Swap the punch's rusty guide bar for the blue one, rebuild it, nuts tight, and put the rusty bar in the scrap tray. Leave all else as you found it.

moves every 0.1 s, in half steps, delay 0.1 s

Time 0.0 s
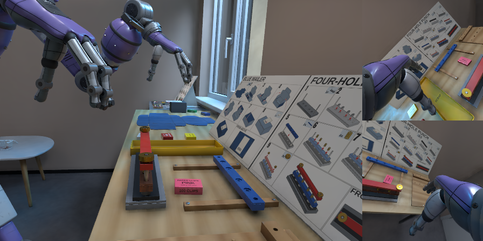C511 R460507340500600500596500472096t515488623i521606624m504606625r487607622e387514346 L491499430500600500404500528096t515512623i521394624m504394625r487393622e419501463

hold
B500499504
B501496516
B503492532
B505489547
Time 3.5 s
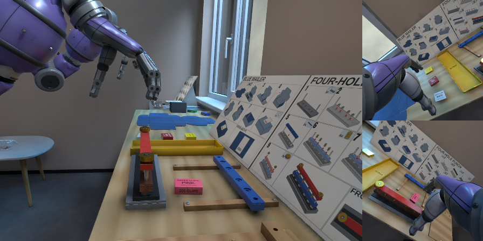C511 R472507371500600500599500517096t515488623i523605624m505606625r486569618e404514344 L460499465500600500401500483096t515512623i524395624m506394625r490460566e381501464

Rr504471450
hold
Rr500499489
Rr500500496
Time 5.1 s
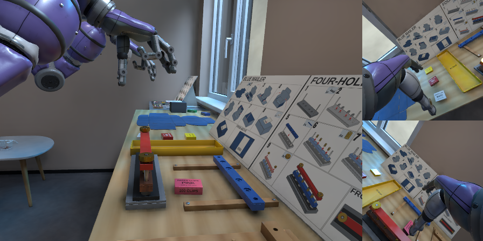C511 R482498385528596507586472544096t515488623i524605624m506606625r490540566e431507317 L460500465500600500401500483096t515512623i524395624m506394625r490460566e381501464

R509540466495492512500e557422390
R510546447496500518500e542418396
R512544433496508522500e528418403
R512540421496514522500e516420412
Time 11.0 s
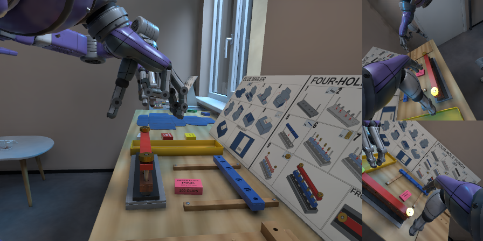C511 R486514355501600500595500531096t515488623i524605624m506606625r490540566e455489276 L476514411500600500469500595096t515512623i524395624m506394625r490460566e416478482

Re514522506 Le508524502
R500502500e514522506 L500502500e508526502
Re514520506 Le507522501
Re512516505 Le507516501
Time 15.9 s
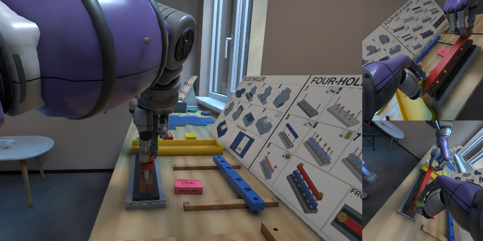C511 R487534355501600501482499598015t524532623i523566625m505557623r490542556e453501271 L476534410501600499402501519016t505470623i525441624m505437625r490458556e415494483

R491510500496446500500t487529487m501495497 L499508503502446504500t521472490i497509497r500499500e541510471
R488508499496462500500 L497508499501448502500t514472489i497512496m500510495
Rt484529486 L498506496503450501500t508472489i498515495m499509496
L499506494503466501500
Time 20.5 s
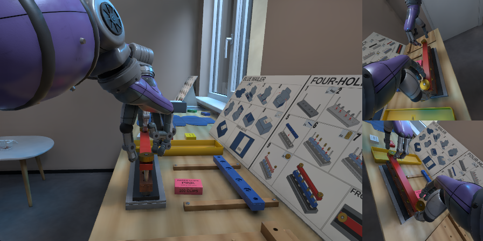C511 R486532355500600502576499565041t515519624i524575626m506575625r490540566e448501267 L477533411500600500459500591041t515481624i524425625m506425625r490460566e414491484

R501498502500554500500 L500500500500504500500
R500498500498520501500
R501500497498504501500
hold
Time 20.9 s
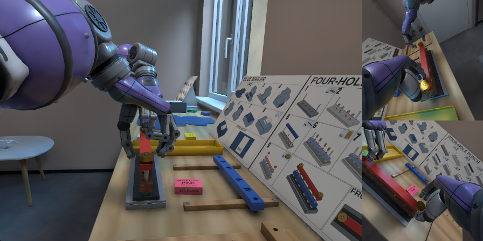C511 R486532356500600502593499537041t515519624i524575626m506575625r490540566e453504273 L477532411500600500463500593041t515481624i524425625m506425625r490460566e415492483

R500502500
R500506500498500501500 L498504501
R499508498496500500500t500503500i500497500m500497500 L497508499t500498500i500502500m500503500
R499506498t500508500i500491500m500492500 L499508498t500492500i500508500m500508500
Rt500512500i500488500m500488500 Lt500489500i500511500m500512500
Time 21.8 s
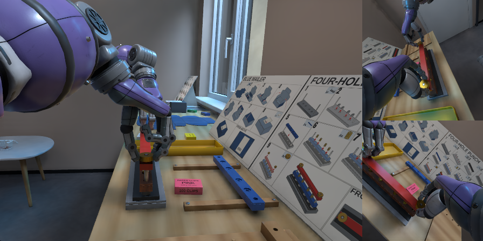C511 R486533355500600500593500537022t515527625i524564626m506563626r490540566e453504273 L476533411500600500463500593021t515473625i524436626m506437626r490460566e415492483

Rt503527490i498486495m500488494r500500497 Lt502475491i498513496m499513494r500500497
R498500501500494500500t504535485i497482493m499484493 L500500500500496500500t504466486i498517494m499517492
R498500501500474500500r500500497 L500500500500474500500r500500497
R500500500501450502500i497482493r500500497 L500500500500452500500t504466486i497518494m500516493r500500497
R500500500501438502500t505533486i497481493 L500498500500440500500
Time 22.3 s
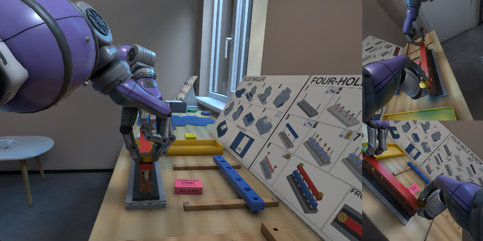C511 R486534355500600500587500549018t515530624i524563625m505561624r490541562e451503270 L476534411500600500451500587018t514471624i524438625m506439625r490460562e413492484

R498500501502438499500r500500497 L500500500500438500500r500500497
R496500502502438499500 L500500500500436500500t507467486i497516494r500499497e494496506
R496500505500436500500t497532486i497478492m501490495r500501497 L498500501500436500500t507469488i497514494m498515493
R497498504500434500500t494531487 L500500500500436500500t507471489i497513495m498514493r500499498
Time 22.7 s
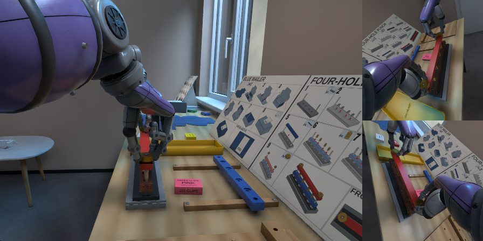C511 R486534355500600500562500579016t522531624i524565626m505559624r490541559e448500266 L477534411500600500421500561018t512471624i524439625m507438625r490459559e412491485

R496498505501434502500t491529488r500501498 L500500500500436500500t507473490m499514494r500499498
R494498506501434502500t488527488m501492496r500501498 L500500500500436500500i498513495m500512494
R491498505501434502500t484525489i498480493m501494497e523496522 L500500500500436500500t506471489m500513494r500499499
R491498505500432500500t481524490i499482494m501497498r500501499 L498500501500436500500r500499499
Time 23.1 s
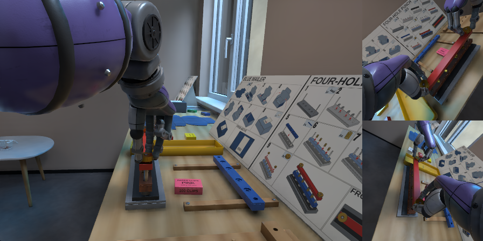C511 R487534355500600500515500599012t529533623i523566626m505555623r490542556e450499268 L477534411500600500401500514018t514472624i524438625m506439625r490458557e418495481

R490498503500436500500t479522490i499481493m501498498 L497500499500440500500e547510466
R493498504499458503500t483522490 L499500498500462500500
Rt487522491i497483494m501494497 Lt506470489i497515495
Rt498524491i496486495m501489495 L499500498501498502500
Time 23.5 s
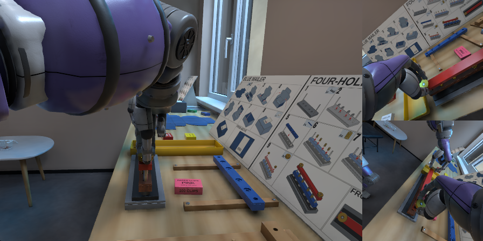C511 R485534355500600501481499598017t512531623i526562625m505562625r490543556e454500272 L477534411501600499402501480018t514471624i524438625m506439625r490457556e424496477

R503498501499500498500t504527490m500487494
Rt506527490
R500500500500500500500t507528490i496486495 Lt505472489
Rt508528490
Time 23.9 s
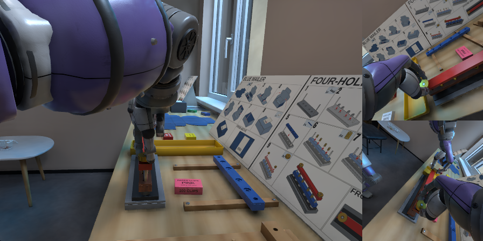C511 R485534355500600501479499598016t507530623i525561625m506562625r490543556e454500272 L476533411501600500402501479018t516471624i523437626m506439625r490457556e424496476

hold
Rt509529490
R500500500500500500500
Rt510529489i496485494
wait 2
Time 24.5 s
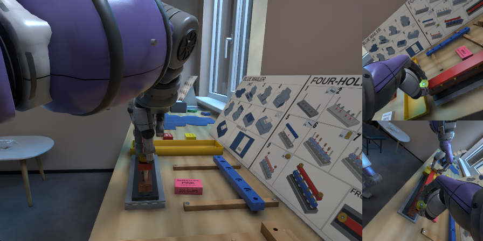C511 R485534355500600501479499598016t508530623i525561625m506562624r490543556e454500272 L476533411501600500402501479018t516471624i523437626m506439625r490457556e424496476

Rt511528489 Lt504473490i498515495m499512495
Rt505514497i498493498m500494498 Lt502487497i499507498m500506498
Rt499500500i501500500m500500501 Lt500501500i499500500m501500500
Rt500499500i500501500m500501500 Li500499500m501499500
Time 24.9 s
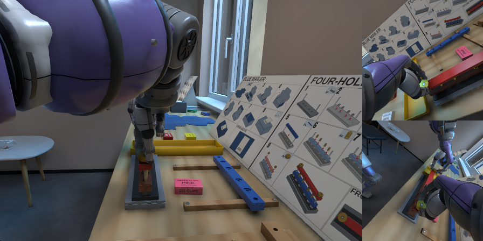C511 R485534355500600501479499598017t509529624i525562625m506562625r490543556e454500272 L476533411501600500402501479019t515472624i523437626m506438626r490457556e424496476

Rt500499500i500502500m500502500 Lt500501500i500498500m500499500
Rt500499499i499502499m500502499 Lt500501500i500498500m500498500
Rt500498500i500503500m500503500 Lt501503500i500497500m500497500
Rt504493500i500507500m500508500r500498504 Lt500506499i500494499m500491499r500502504
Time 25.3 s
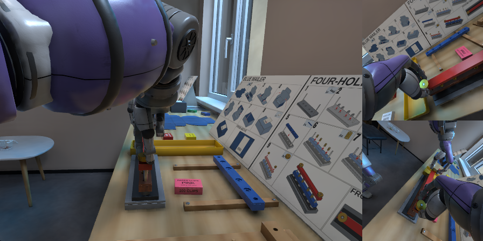C511 R485534355500600501479499598023t508527623i525564625m506565625r490543556e454500272 L476533411500600500402500479025t515475625i523434626m506435626r490457556e425496476

Rt505494501i499507501m500506501r500499505 Lt500504500m500491499r500501505
Rt505497500i499505500r500499505 Lm500495500r500501506
Rt503500500m500501500r500499506 Li500499500r500501506
R486498508498510501500t502501500r500499505 L507500517500510500500t500499500m500501500r500501505
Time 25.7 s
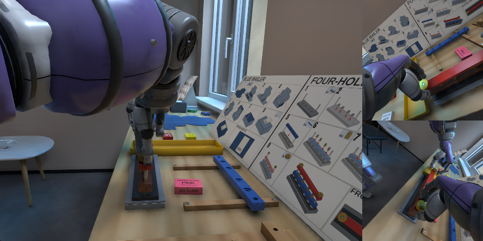C511 R485534355500600501479499598034t513522624i524571625m506571625r490541562e454500272 L476534411500600500402500479036t515479624i523429625m506427625r490459563e425496476

R464498517497526499500r500499504 L518500538500526500500m500501500
R492498518499526498500 L519498510500526500500
R552498513 L513498448r500500501
R575500487501514502500t500501500 L493500427500514500500
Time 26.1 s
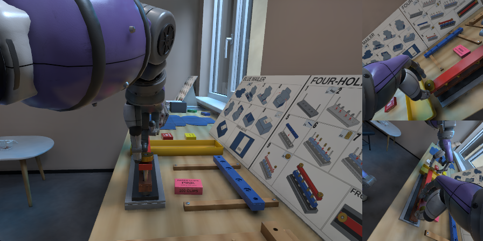C511 R485533358500600500493500600037t522519625i524571625m506571625r490540566e454500272 L479533411500600500400500494037t511480624i523429625m506428625r490460566e423496478

R549500460502526499500t493504500 L465500455500526500500
R480500463500526500500 L459500522500524500500e448484543
R422496485 L480498577499512498500
R424500518500512500500i500499500 L516498577498514501500
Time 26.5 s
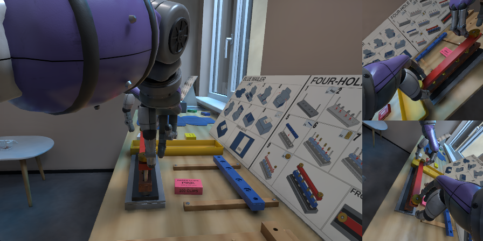C511 R484533353500600500509500600036t515523625i524575626m506573626r490540566e449499266 L474533412501600500400501508037t515478624i524427625m507426626r490460566e416494482

R465502544500524500500 L544502535501526502500m500503499
R526500536500524500500e525502525 L539500475500524500500
R578500506500514500500e528496526 L507500424500512500500
R573500470500514500500 L472500427499504498500
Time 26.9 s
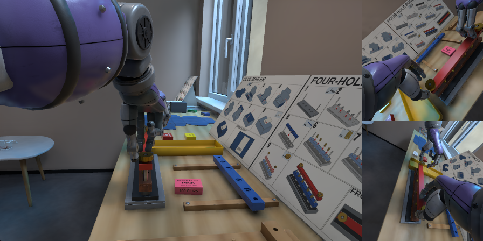C511 R486533358499600500523500597039t520517625i524571625m506571625r490540566e452499269 L479533410499600500403499522038t510482624i523429625m507429625r490460566e418494481

R529500448502524499500 L454498465499504498500
R469500467500524500500 L468500529
R423498509499514498500 L499500578
R431500541500514500500 L529500575e449478532
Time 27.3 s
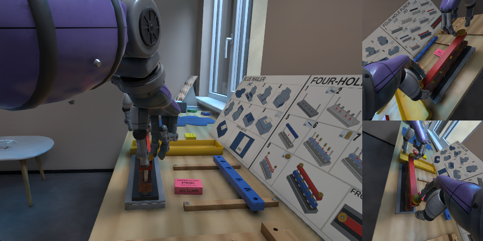C511 R487533352500600500536500593036t515522625i524576626m506571625r490540566e447498264 L473533409501600500403501525036t515478624i523429625m507425626r490460566e417494482

R475502554499524503500i500495500 L544500535i500501500
R533500528500524500500i500499500 L532498471i500502500
R575500480500512500500 L501500422
R559500450500514500500 L470500427
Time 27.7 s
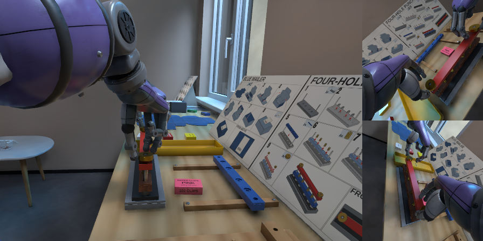C511 R485533359499600500549500587035t518521625i524571626m506571625r490540566e450500268 L480533412500600500403500524036t512480624i524429625m507428625r490460566e414492483

R514498442501526497500t494505499 L455500467t506495500
R461500478500524500500 L469500528500500500500
R427498530500512500500 L499500578t500499500e431474544
R446500561500514500500 L529500575
